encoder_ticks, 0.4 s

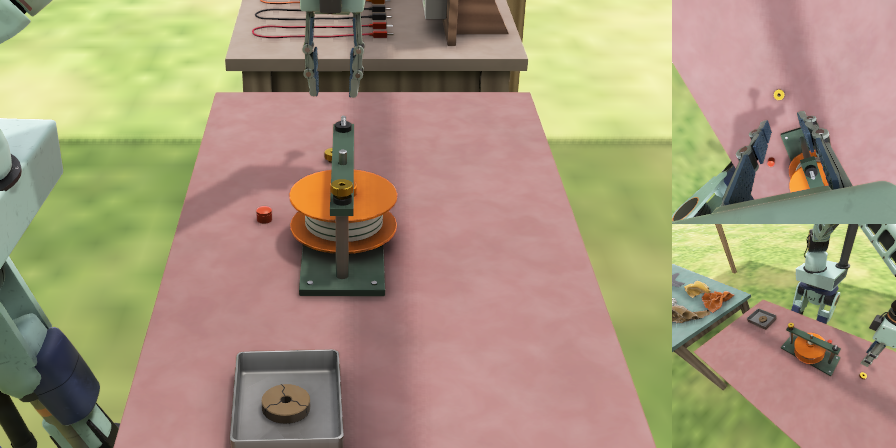R joints -37 54 24 66 -21 64 -28, 437 480 155, 0 0 -100, 100 -1 0, 49. Torso joints 395. Base. Camera 570 -1074 805, -7 86 -50, 100 8 -1
1624,2659,2316,2798,1811,2781,1724,49,395,0,0,2048

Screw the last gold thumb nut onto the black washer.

1610,2724,2342,2757,1761,2768,1562,49,395,0,0,2048
